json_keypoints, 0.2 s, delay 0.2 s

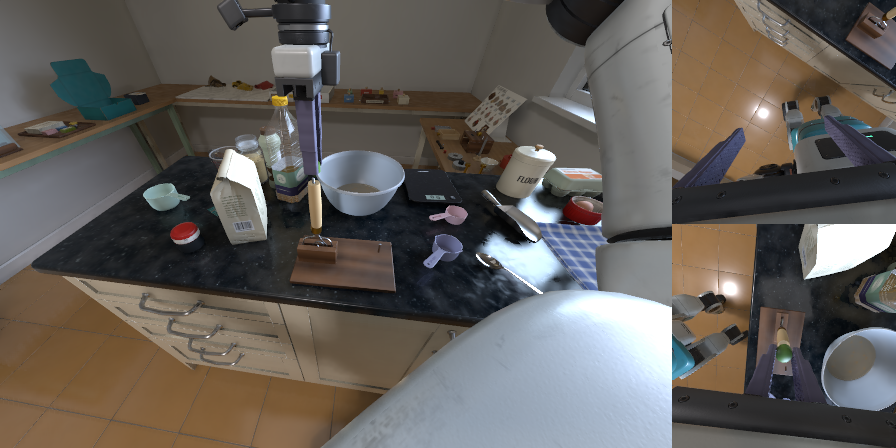R 476 -206 1163, 0 0 -100, 77 -64 0, 25. L 250 174 1312, 0 0 -100, 0 -100 0, 128. Base. Head -32 42. Camera 141 -44 1348, 63 -39 -67, -53 -85 0
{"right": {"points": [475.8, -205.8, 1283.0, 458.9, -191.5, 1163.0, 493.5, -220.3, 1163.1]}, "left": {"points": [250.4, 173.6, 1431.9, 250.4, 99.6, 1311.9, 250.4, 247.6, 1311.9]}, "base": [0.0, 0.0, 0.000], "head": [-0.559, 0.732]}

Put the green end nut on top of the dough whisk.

{"right": {"points": [475.8, -205.1, 1270.3, 469.2, -198.2, 1150.3, 483.1, -212.6, 1150.3]}, "head": [-0.556, 0.732]}
